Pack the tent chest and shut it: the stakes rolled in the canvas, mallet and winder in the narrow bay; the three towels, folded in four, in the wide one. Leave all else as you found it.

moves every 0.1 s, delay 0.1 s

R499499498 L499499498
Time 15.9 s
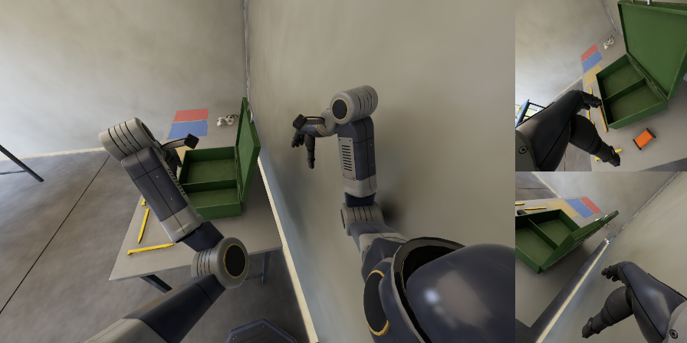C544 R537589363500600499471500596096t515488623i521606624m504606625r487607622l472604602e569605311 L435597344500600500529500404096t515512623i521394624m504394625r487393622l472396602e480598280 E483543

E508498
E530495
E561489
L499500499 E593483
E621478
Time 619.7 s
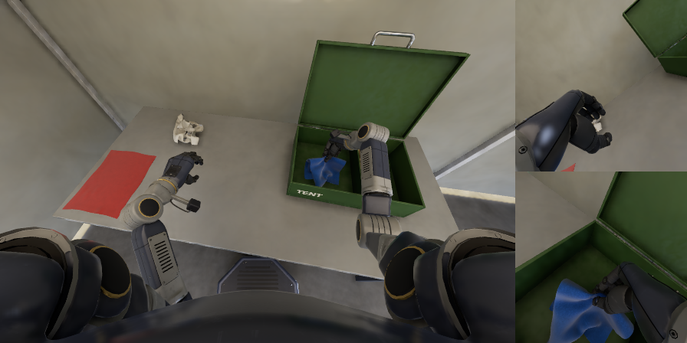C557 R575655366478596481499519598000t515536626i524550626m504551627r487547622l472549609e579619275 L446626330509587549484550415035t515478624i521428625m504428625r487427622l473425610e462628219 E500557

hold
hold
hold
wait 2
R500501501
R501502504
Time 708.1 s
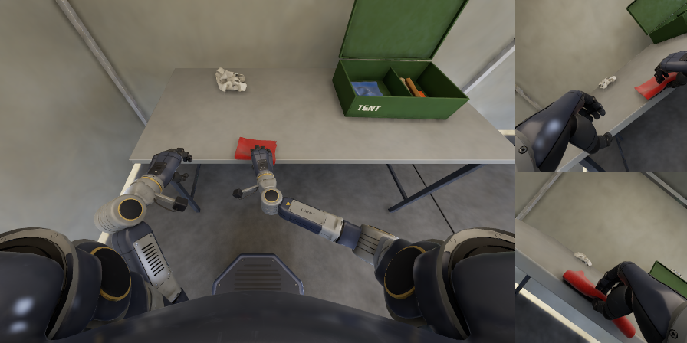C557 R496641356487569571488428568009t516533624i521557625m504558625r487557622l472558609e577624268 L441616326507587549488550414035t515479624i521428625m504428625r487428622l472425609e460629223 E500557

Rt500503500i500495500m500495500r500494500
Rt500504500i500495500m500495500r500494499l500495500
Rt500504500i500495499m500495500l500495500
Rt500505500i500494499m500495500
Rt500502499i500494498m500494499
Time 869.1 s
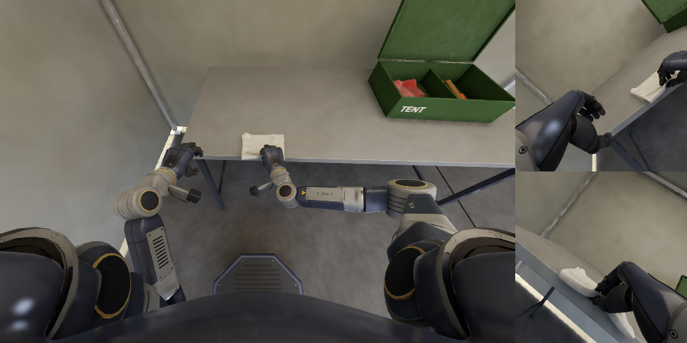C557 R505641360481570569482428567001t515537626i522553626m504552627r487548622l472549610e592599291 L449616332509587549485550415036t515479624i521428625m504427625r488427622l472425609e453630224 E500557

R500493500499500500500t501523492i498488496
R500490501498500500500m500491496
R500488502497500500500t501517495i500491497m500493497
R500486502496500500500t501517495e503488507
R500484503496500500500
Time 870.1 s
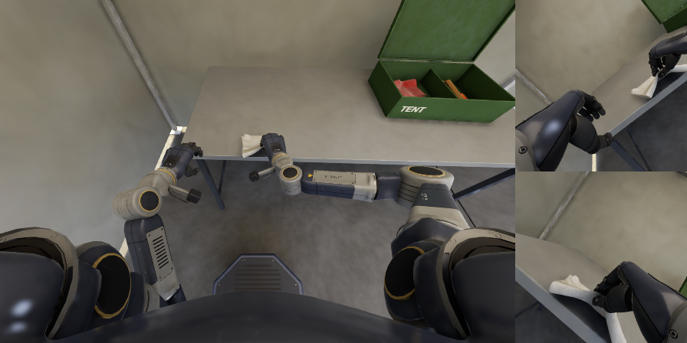C557 R505629363481579559482438577001t515536626i522551626m504552627r487548622l472549610e595588296 L449616331509587549485550415036t515479624i521428625m504427625r487427622l472425609e453630224 E500557

R501484508492501500500e501475512
R501483508491501501500e500474511
R500482508490501500500
R501482509491501500500 L500500499
R501483509491501500500
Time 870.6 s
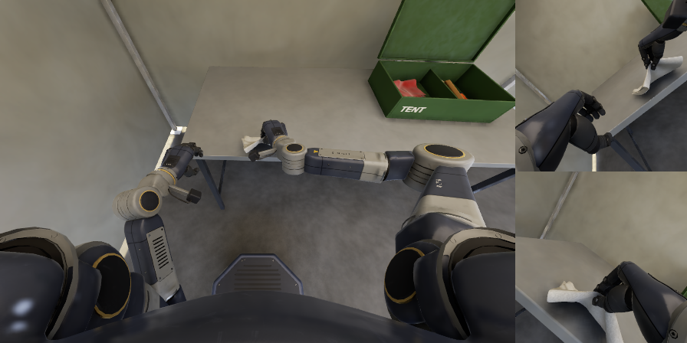C557 R505622367482586547483450585001t515536626i522551626m504552627r487548622l472549610e595577301 L449616331509587549485550415036t515479624i521428625m504427625r487427622l472425609e453630224 E500557

R502483510491501500500
R503482511490502499500
R504482511490502499500
R504482510491502499500e495471506
R506483509491502500500
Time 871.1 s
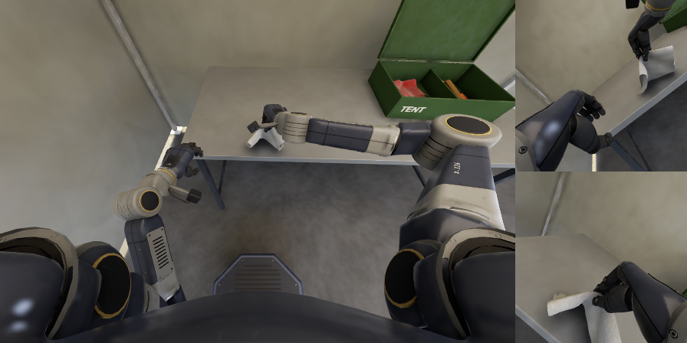C557 R507612373483594530486468594001t515536626i522551626m504552627r487548622l472549610e593559305 L449616331509587549485550415036t515479624i521428625m504427625r487427622l472425609e453631224 E500557

R506485506491502500500
R508487503492502499500
R509488500494502499500
R512489498494502499500
R515491497494501499500e505487495
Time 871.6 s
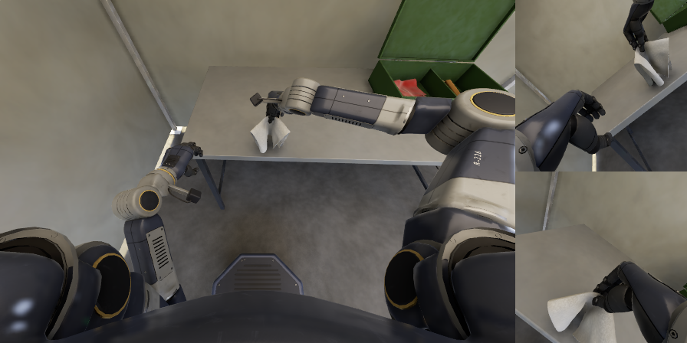C557 R511604375485598516489482598001t515536626i522551626m504552627r487548622l472549610e593551305 L449616331509587549485550415036t515479624i521428625m504427625r488427622l472425609e453630224 E500557

R517491498494501499500e507489494
R517492497495502499500e507493494
R514494496496501499500
R510496496497501499500
R505497498
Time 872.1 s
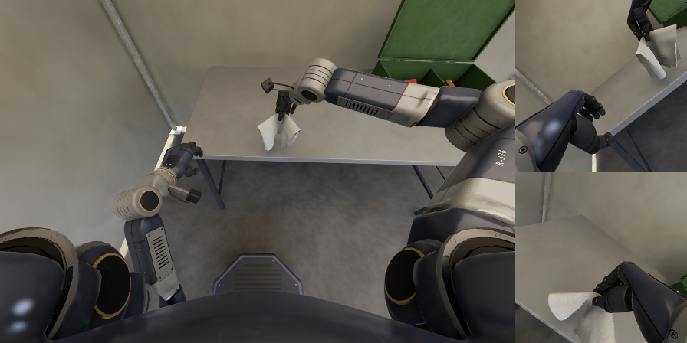C557 R519601373487599508491491599001t515536626i522551626m504552627r487548622l472549610e596547302 L449616331509587549485550415036t515479624i521428625m504427625r487427622l472425609e453630224 E500557

R502499499
hold
hold
hold
hold
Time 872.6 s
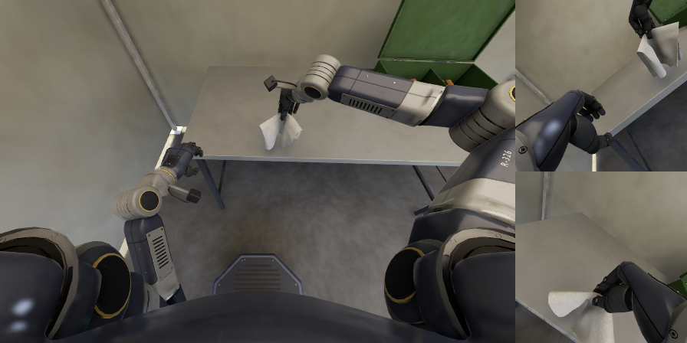C557 R520601373488599506491492599001t515536626i522551626m504552627r487548622l472549610e597547301 L449616331509587549485550415036t515479624i521428625m504427625r487427622l472425609e453630224 E500557

hold
hold
hold
hold
hold
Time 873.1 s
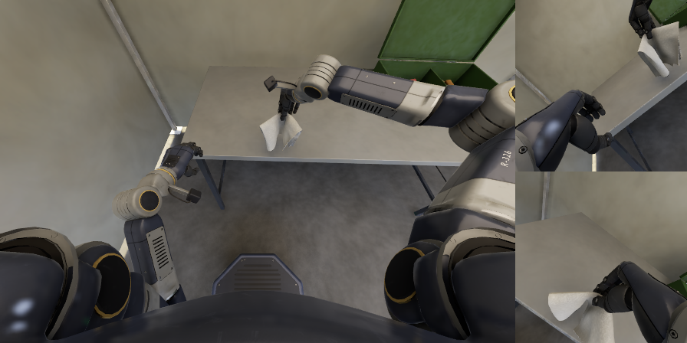C557 R520601373488599506491492599001t515536626i522551626m504552627r487548622l472549610e597547302 L449616331509587549485550415036t515479624i521428625m504427625r488427622l472425609e453630224 E500557

hold
hold
hold
hold
hold
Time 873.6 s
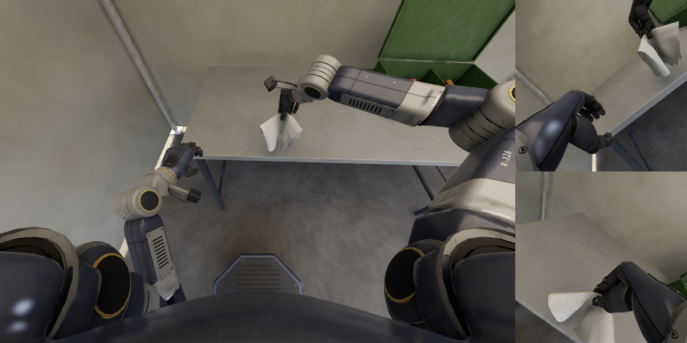C557 R520601373488599506491492599001t515536626i522551626m504552627r487548622l472549610e597547302 L449616331509587549485550415036t515479624i521428625m504427625r487427622l472425609e453630224 E500557

hold
hold
hold
hold
hold
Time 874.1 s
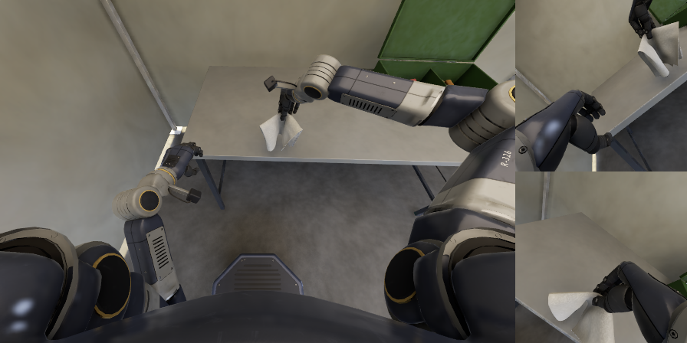C557 R520601373488599506491492599001t515536626i522551626m504552627r487548622l472549610e597547302 L449616331509587549485550415036t515479624i521428625m504427625r487427622l472425609e453630224 E500557

hold
hold
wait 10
R500498499 L500499499
R500494499e500495500 L500495499e502495501
R500488499e499488500 L500488499e502488501
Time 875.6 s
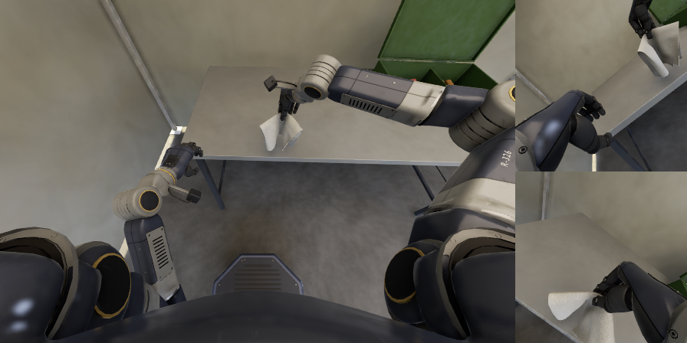C557 R520600373488599506491492599001t515536626i522551626m504552627r487548622l472549610e597546301 L449616331509587549485550414036t515479624i521428625m504427625r487427622l472425609e454630224 E500557

R500482499e499482501 L499482499e500482500
R500477498e499479500 L500477499e498480502
R499472499e499477500 L500472499e497480506
R499474499e499478500 L500475499e498480504
R500478499e499480501 L500479499e500480501
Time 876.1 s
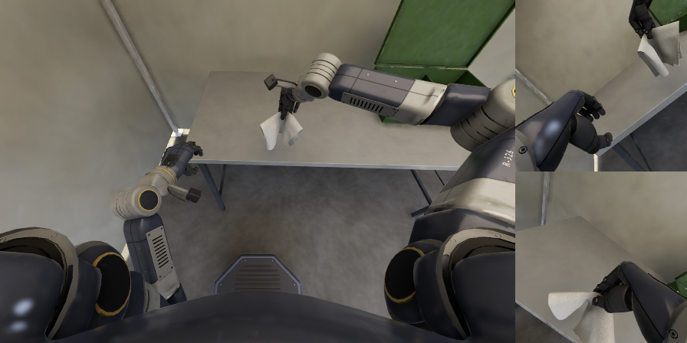C557 R520599373488599507491492599001t515536626i522551626m504552627r487548622l472549610e596545301 L449614331509587549485550415036t515479624i521428625m504427625r487427622l472425609e453630226 E500557

R500480499e500481500 L500480499e500480500
R500478499e500480500 L500478499e499480502
R500479499e499480501 L500479499e500480501
R500480499e499481501 L499481499e500480500
R499481499e499481501 L499481499e500480500
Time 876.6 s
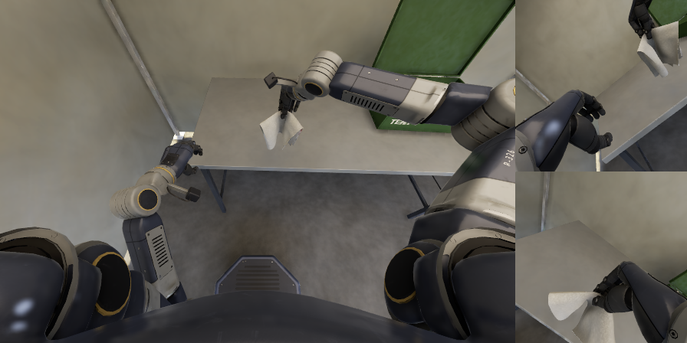C557 R520599373488599506491492599001t515536626i522551626m504552627r487548622l472549610e597545301 L449614331509587549485550415036t515479624i521428625m504427625r487427622l472425609e453630226 E500557

R499479499e499480501 L500479499e499480501
R500479499e500480500 L500479499e500480501
R500482498e500482500 L500483499e501479498
R500489498e500486501 L500489499e502481495
hold
